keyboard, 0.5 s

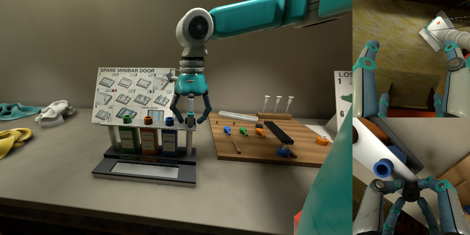R 40 158 356, 1 100 1, 100 -1 -10, 35, tips 0 -24 123, 24 0 123, 0 24 123, -24 0 123. L -403 -111 -118, 0 100 0, 70 0 71, 126, tips 0 73 123, 73 0 123, 0 -73 123, -73 0 123. Base. Head -46 23. Camera 1111, 0 39 92, 100 0 0

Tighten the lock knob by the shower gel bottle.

R> e3 x13 thumb 0 7 1 index -6 0 1 middle 0 -7 1 ring 8 0 0
